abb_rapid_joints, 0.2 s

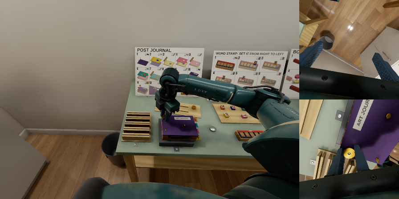R joints 57 51 -63 107 -110 96 132, 436 -241 91, 1 0 -100, -99 -16 -1, 23. L joints 0 125 27 112 -48 98 -147, 321 329 415, 0 0 -100, 0 100 0, 110. Torso joints 407. Base. Head -22 42. Camera 107 -31 541, 69 -28 -67, -37 -93 0
T_ROB_R: MoveAbsJ [57.0,51.0,-63.3,107.4,-109.8,95.7,131.5], vmax, fine, tool0;
T_ROB_R: g_MoveTo 23.1;
T_ROB_L: MoveAbsJ [0.4,124.6,27.2,111.6,-47.5,98.4,-146.6], vmax, fine, tool0;
T_ROB_L: g_MoveTo 110.0;
Set_torso [406.8];
Set_base [0.0,0.0,0.0];
Set_head [-21.9,41.9];

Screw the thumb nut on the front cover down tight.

T_ROB_R: MoveAbsJ [57.1,51.0,-63.3,107.4,-109.7,95.7,131.0], vmax, fine, tool0;
T_ROB_R: g_MoveTo 0.4;
Set_base [-0.1,0.0,0.0];
